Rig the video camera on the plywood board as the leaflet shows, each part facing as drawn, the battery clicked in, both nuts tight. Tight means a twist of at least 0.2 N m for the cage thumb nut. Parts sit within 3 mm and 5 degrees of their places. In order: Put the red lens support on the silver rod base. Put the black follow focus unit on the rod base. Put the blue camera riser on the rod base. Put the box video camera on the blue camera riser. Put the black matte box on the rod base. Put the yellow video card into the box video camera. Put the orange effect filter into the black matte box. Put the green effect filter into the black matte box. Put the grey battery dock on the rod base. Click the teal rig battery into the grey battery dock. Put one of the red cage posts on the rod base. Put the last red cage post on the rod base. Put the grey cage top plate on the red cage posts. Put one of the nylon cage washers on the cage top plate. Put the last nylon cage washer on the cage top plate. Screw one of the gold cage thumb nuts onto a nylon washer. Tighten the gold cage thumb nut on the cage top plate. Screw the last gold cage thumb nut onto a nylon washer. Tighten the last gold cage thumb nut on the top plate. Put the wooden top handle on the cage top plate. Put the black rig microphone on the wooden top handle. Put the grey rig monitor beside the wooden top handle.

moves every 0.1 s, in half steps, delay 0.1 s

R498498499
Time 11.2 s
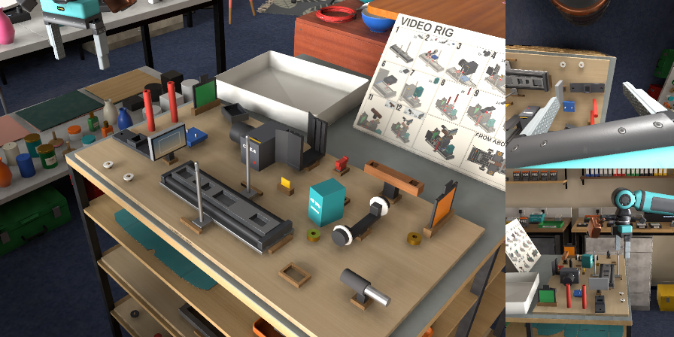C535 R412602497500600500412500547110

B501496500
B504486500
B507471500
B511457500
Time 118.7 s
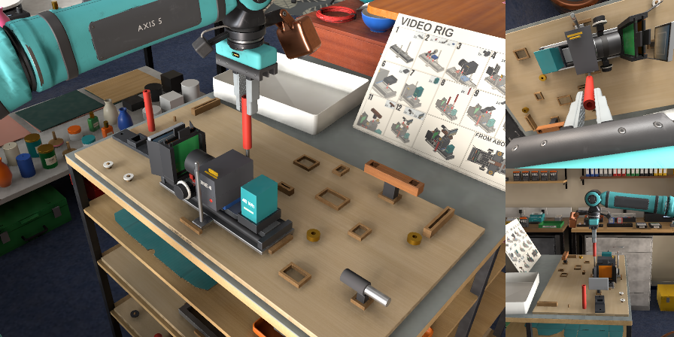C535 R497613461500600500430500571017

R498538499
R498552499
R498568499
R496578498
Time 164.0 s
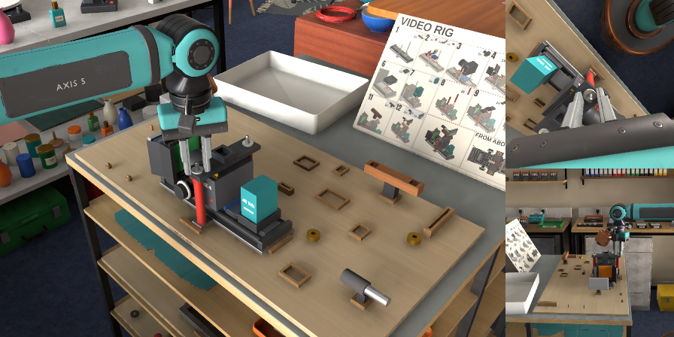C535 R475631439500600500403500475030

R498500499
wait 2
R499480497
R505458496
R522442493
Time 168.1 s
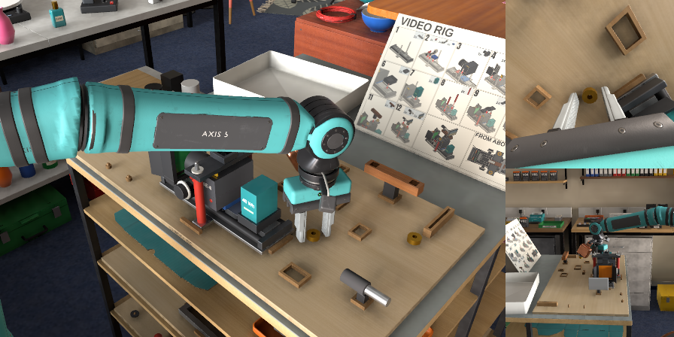C535 R528662428500600500405500470041

R496498498500500500460
hold
hold
R498498499
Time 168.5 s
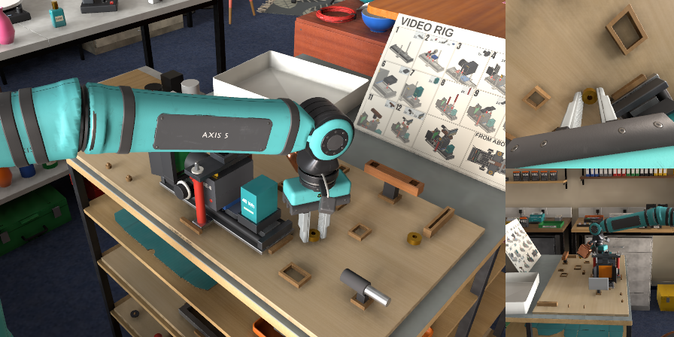C535 R528662428500600500405500470025

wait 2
R498476499
R497450501
R494412503500494500500
R487382511500484500500
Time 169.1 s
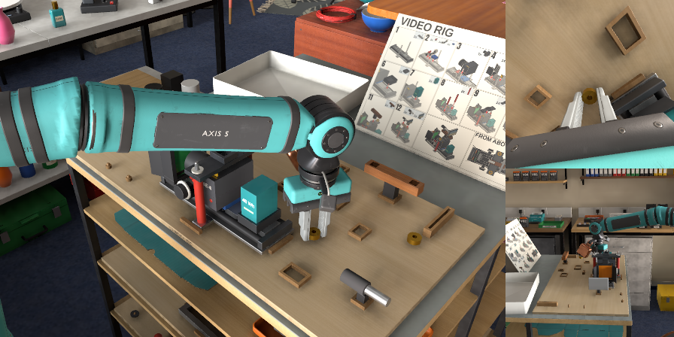C535 R528658428500600500405500470024

R471364525500460500500
R457360543500436500500
R442372557500414500500
R436388565500402500500
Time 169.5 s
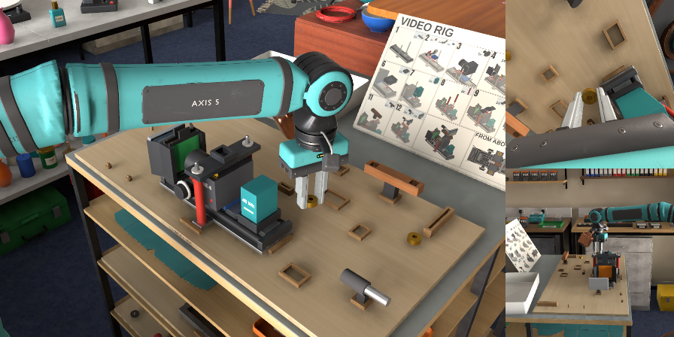C535 R524638432500600500414500449024

R434406569500396500500
R431420570500396500500
R431432570500396500500
R430442571500396500500
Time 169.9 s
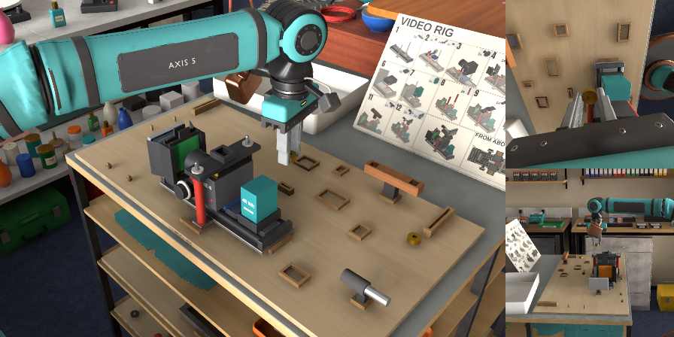C535 R515624442500600500448500415024

R432452572499394502500
R433462571499396502500
R436476565499402502500
R442492557502414501500
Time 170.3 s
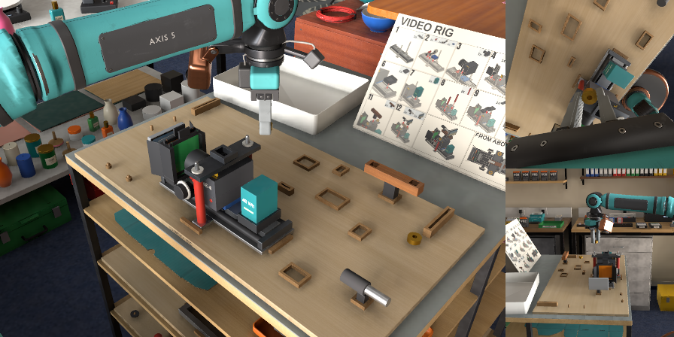C535 R505616453500600499504499400024

R459510539502440501500
R477522522
R490520506500488500500
hold
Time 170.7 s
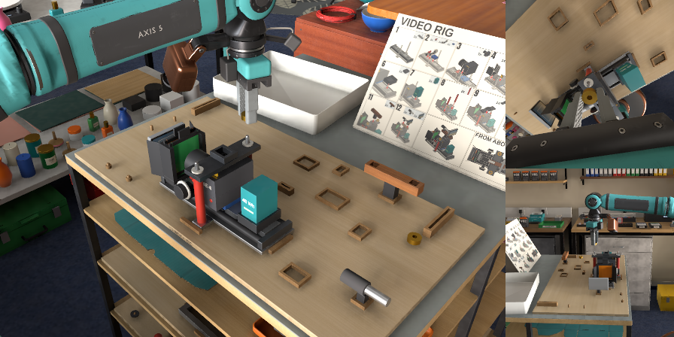C535 R497617461500600500542500409024

R496502498
hold
hold
R500512500
R500528500
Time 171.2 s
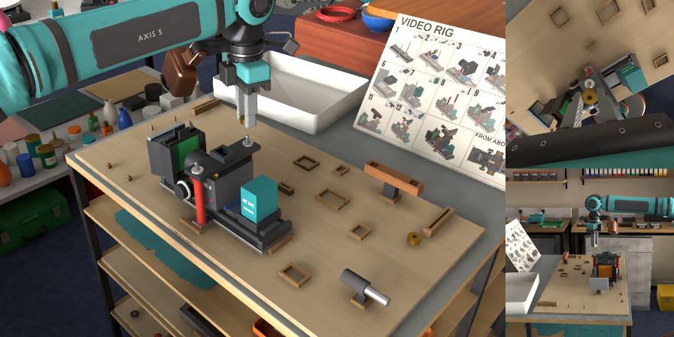C535 R497618461500600500543500410024

R500536500
R498532499
R496522498
R498516499
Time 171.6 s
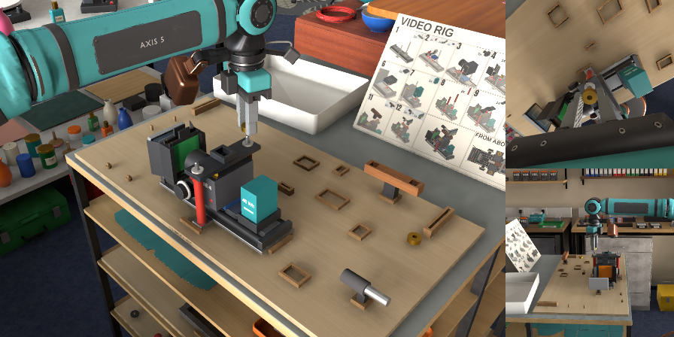C535 R498623461500600500543500410024

R498514499
R498514499
R498516499
R498512499
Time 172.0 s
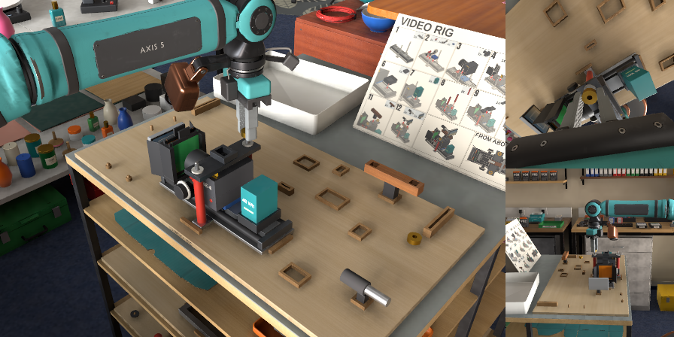C535 R497627461500600500543500410024

hold
hold
hold
R500500500500546500500
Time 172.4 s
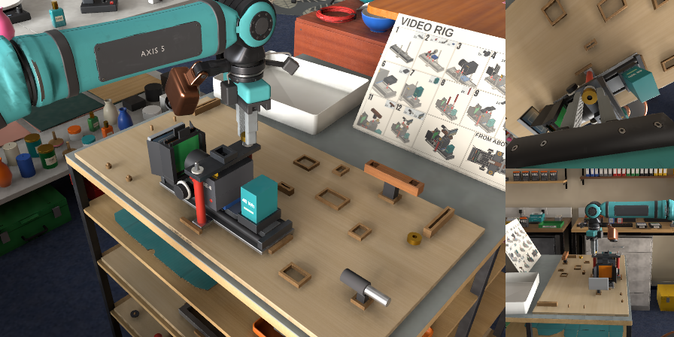C535 R497628461500600500543500410024

R500500500500592500500
R500500500500632500500
R500500500500646500500
R501500498501650498500
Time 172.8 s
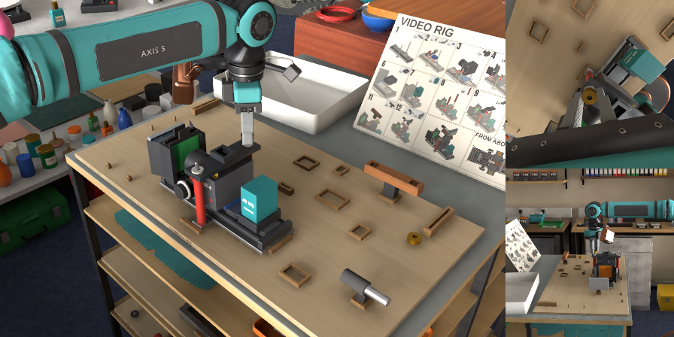C535 R497628461500600500497500400024

R501500498501652498500
R501500498501652498500
R499500497500652500500
R499500497498652499500
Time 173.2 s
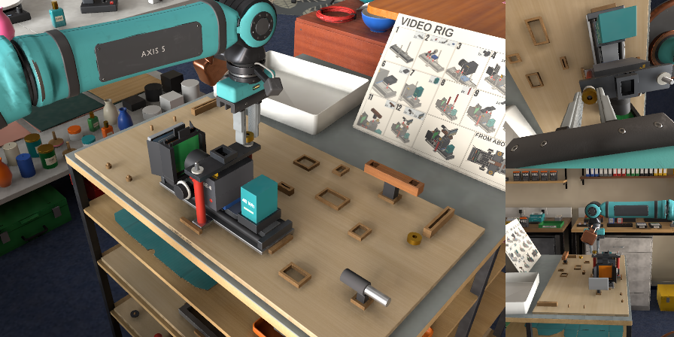C535 R497628461499600500424500435024

R499500497498652499500
R499500497498652499500
R499500497498652499500
R499500497498650499500
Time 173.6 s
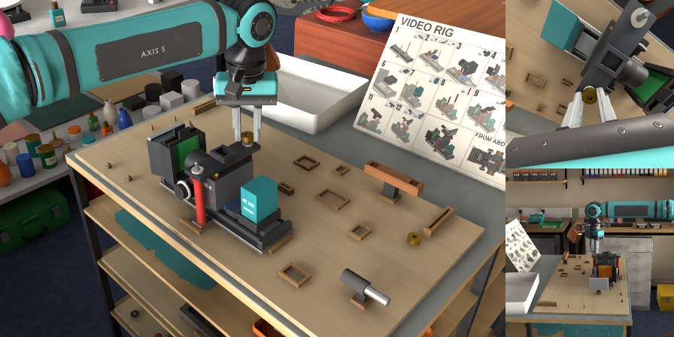C535 R497628461500600500401500512024

R499500497498650499500
R499500497498650499500
R499500497500652500500
R498500499500652500500
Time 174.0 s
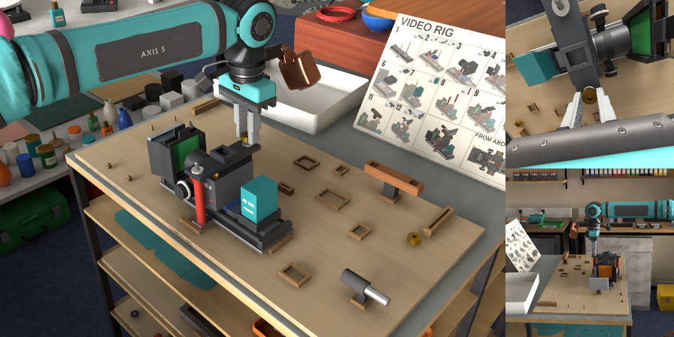C535 R498628461500600500442500581024

R498500499500652500500
R498500499499652502500
R498500499499652502500
R498500499499652502500
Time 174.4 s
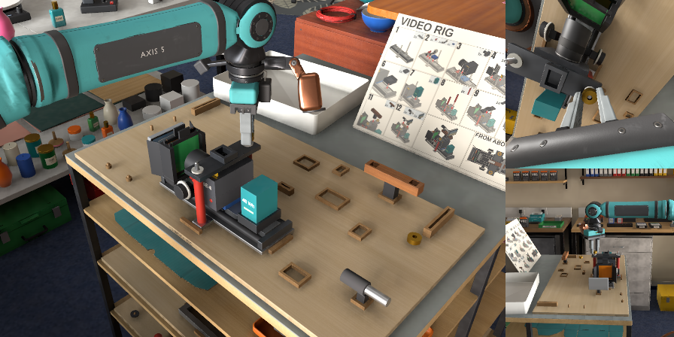C535 R498628461500600500522500598024

R498500499500652500500
R498500499500652500500
R498500499499652502500
R498500499499650502500
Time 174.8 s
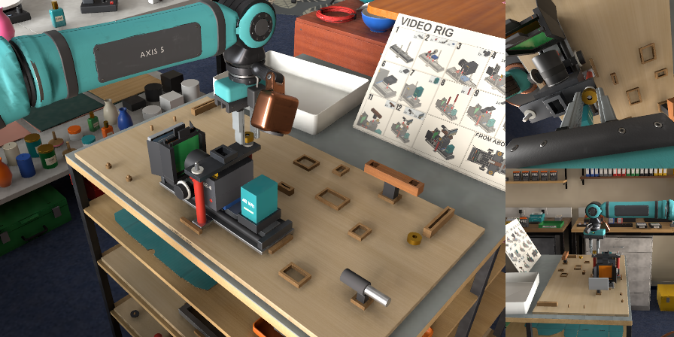C535 R497628461500600500587500549024

R498500499499650502500
R498500499499650502500
R498500499499644502500
R498500499499606502500
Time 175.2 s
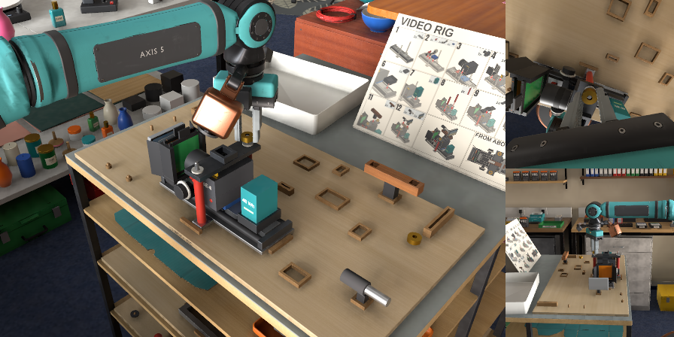C535 R497628461500600500595500469024

hold
hold
hold
hold
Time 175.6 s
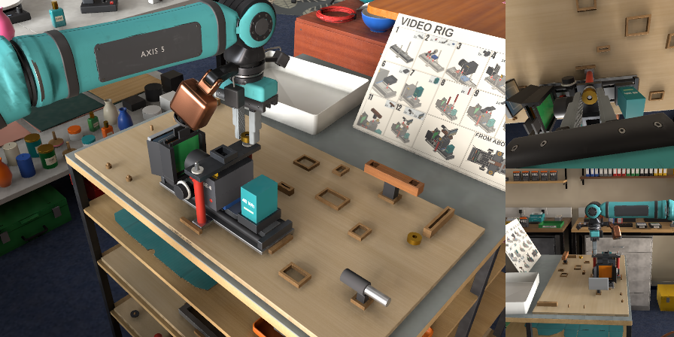C535 R497628461500600500578500438024

hold
R500500500500500500510
R500500500500500500508
hold
hold
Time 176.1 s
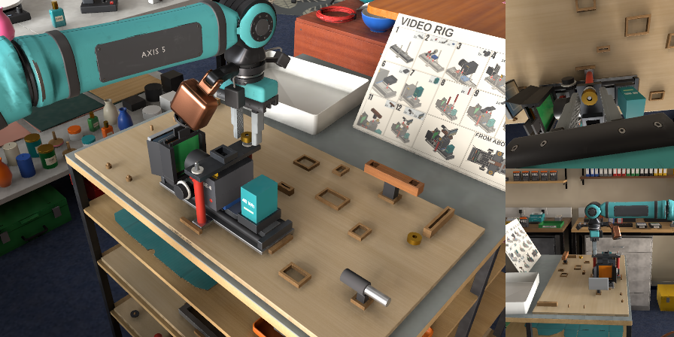C535 R498628461500600499578500438033

R496496498502476501500
R496496498502434501500
R496498498502390501500
R498498499501364498500
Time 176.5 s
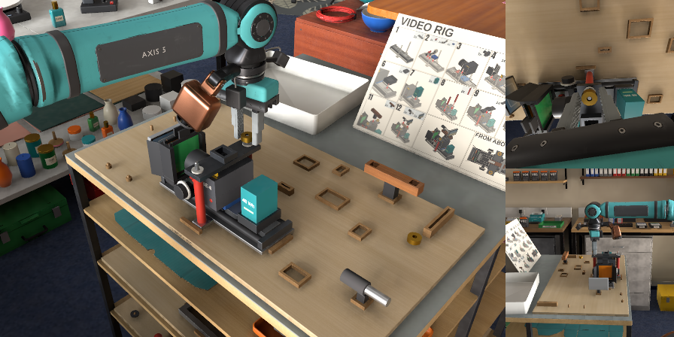C535 R498628461499600500584500446032

R498498499501356498500
R498498499501354498500
R496498498500354500500
R498498499500352500500
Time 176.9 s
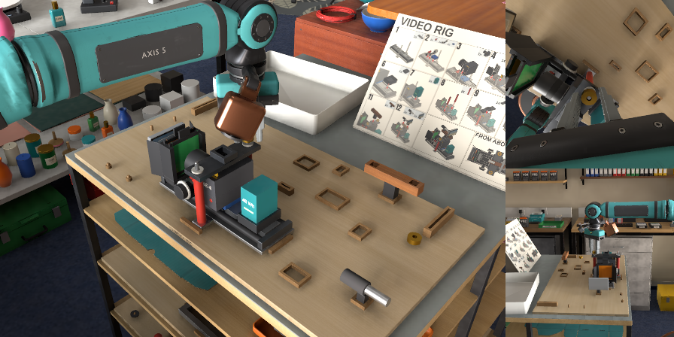C535 R498628461499600500598500520032

R498496499501352498500
R498496499501352498500
R496496498501354498500
R496498498501354498500
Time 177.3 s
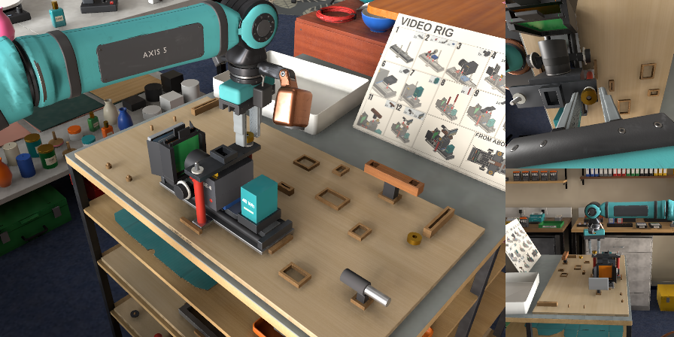C535 R498628461499600500553500585032

R496498498501354498500
R498498499501354498500
R498498499500352500500
R498498499500352500500
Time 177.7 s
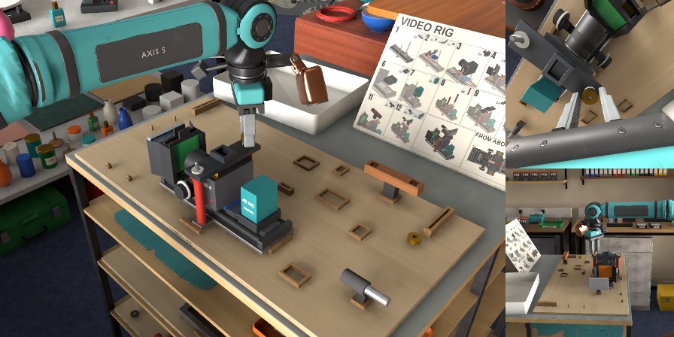C535 R498628461500600500465500594032

R498498499502352501500
R496496498502354501500
R496496498502354501500
R498498499500354500500
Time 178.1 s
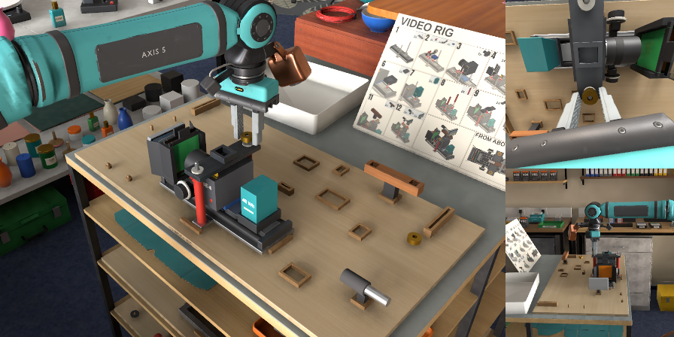C535 R498628461500600500408500538032

R498498499500354500500
R498498499500354500500
R498498499502352501500
R498496499502352501500
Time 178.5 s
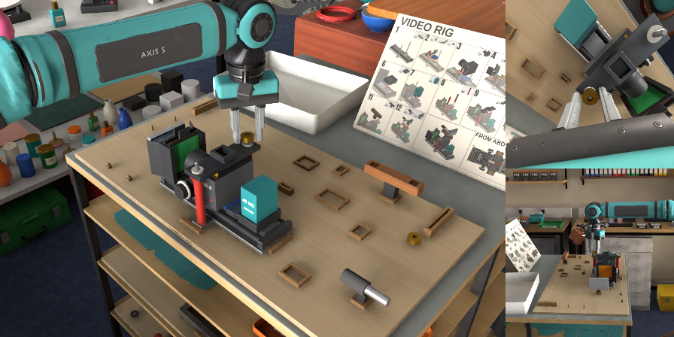C535 R498628461500600500405500469032

R498498499500352500500
R498498499500354500500
R496498498500354500500
R496498498499354502500
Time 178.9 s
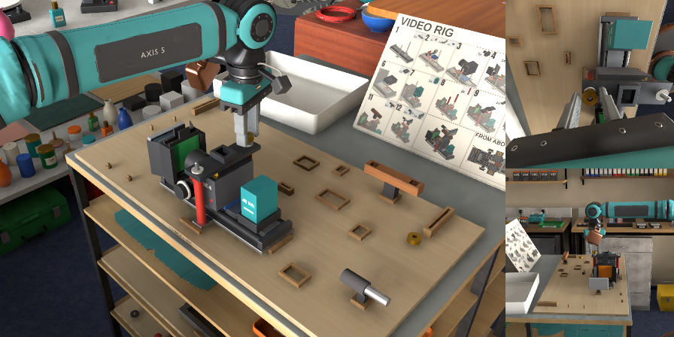C535 R498628461500600500458500409032

R498498499500378500500
R498498499498420499500
hold
hold
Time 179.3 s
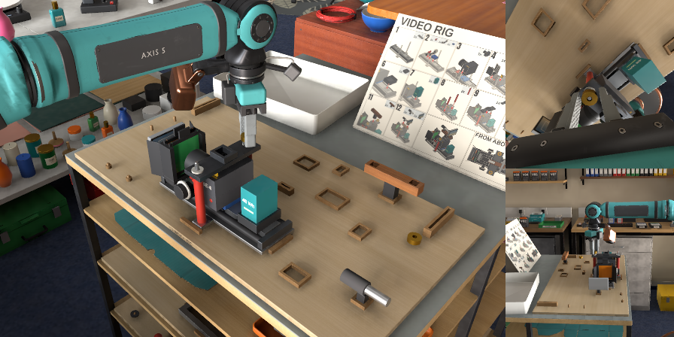C535 R498628461500600501527501404032

R498496499500498500467
hold
hold
hold
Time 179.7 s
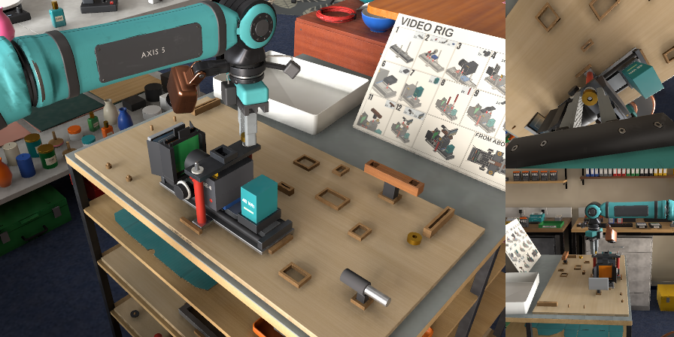C535 R498628461500600500532500405025

R496496498500526500500
R496496498500568500500
R496498498500610500500
R498498499500636500500
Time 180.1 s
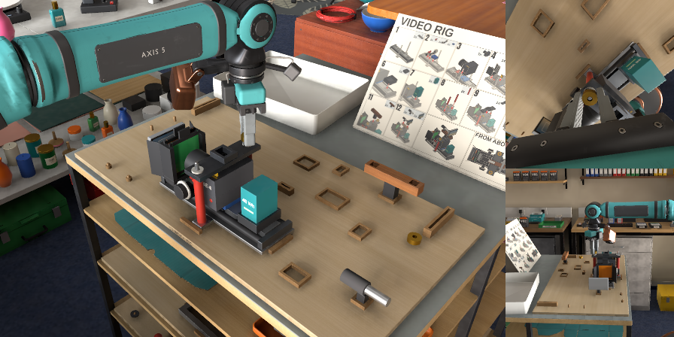C535 R498628461500600500513500401024

R498498499500644500500
R498498499500646500500
R498496499500646500500
R498498499500648500500
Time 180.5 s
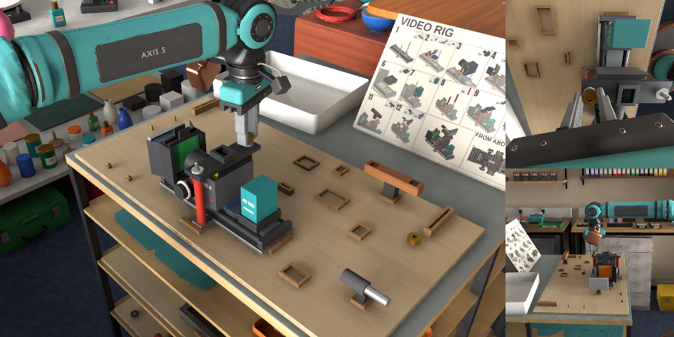C535 R498628461500600500439500421024

R498498499500648500500
R498498499500648500500
R498498499500648500500
R498498499500648500500
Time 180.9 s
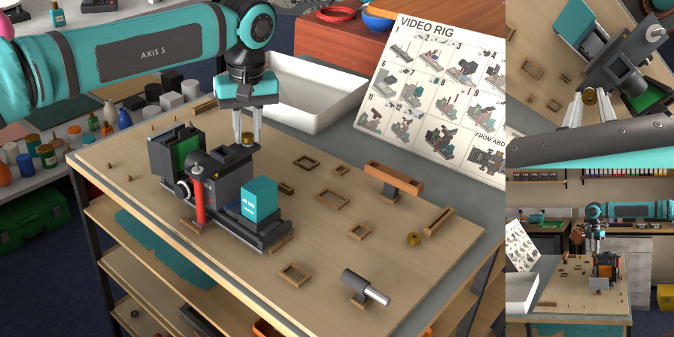C535 R497628461500600500400500490024

R498498499500646500500
R500498500500646500500
R500498500500646500500
R500498500500648500500
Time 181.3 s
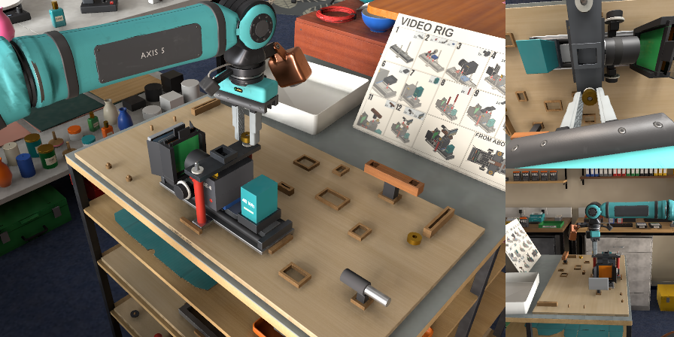C535 R497629461500600500432500573024

R500496500500648500500
R500496500500648500500
R500498500500648500500
R500498500500648500500
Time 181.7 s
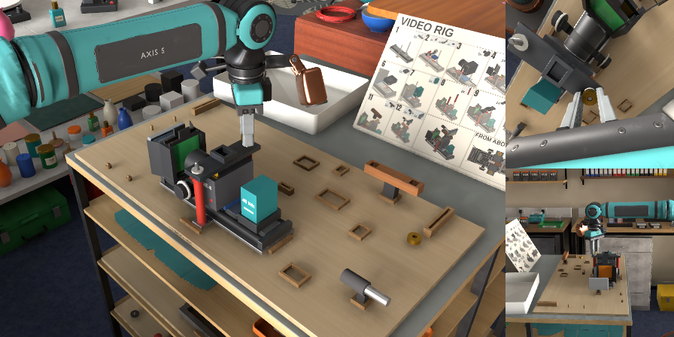C535 R497629461500600500497500600024

R501498498498646499500
R501498498500646500500
R501498498500646500500
R499498497500648500500
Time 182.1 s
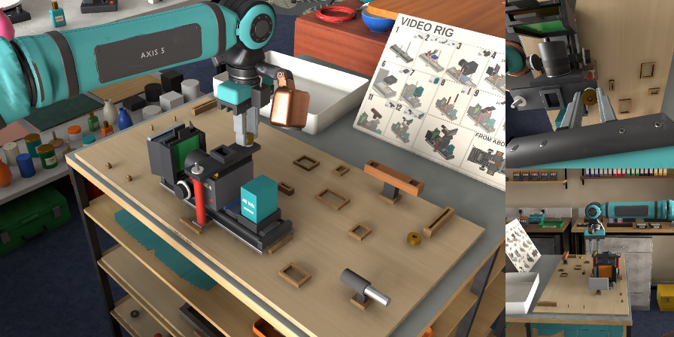C535 R497629461500600500570500571024

R499498497500648500500
R499498497499648502500
R499498497499646502500
R499498497499646502500
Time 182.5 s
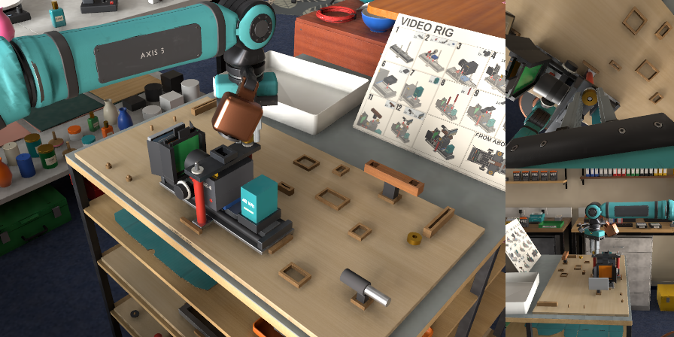C535 R497629461500600500600500497024

R499496497500622500500
R499496497500580500500
hold
hold
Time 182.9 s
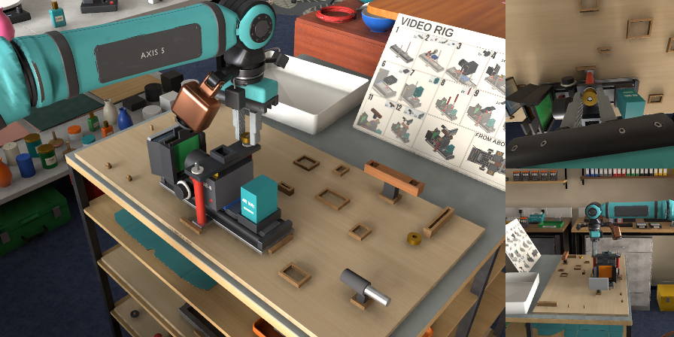C535 R498629461500600500579500439024

hold
hold
R499496497500500500510
R499496497500500500508
hold
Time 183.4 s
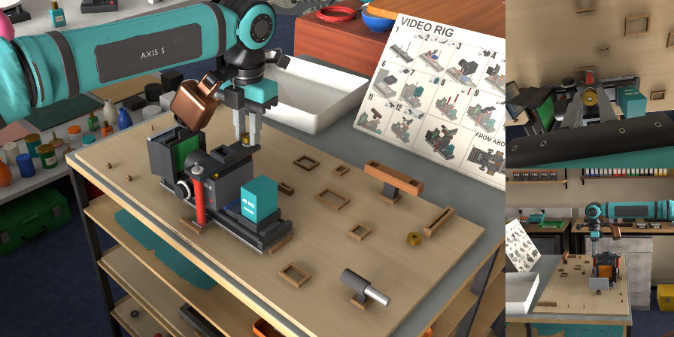C535 R498629461500600500577500437034

hold
R496498500500492500500
R496498500500456500500
R496498498500414500500
